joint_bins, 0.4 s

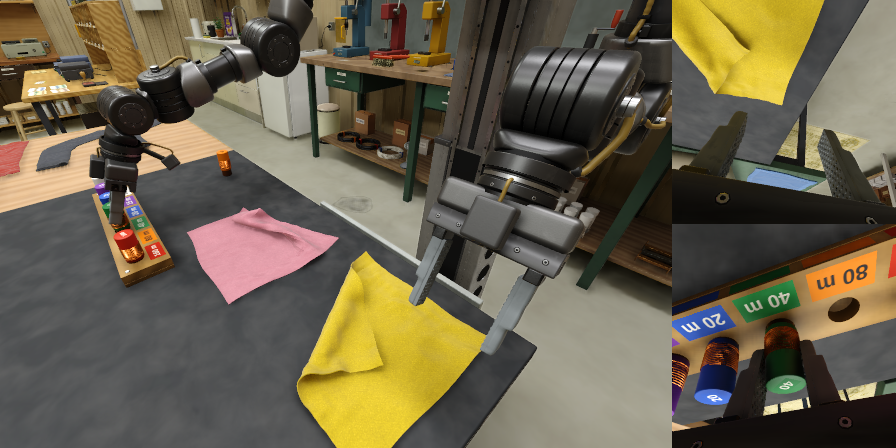R joints 32 6 -4 49 -9 -56 13, 686 -300 862, 42 -3 -91, 6 100 0, 30. L joints -11 0 5 120 2 -80 0, 432 298 946, 49 5 -87, -11 99 0, 66. Torso joints 945. Base. Camera 635 387 1189, -48 -66 -57, -80 60 -2

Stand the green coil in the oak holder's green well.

131 128 127 118 130 135 127 60 129 129 127 127 129 128 129 152 128 128 128 128
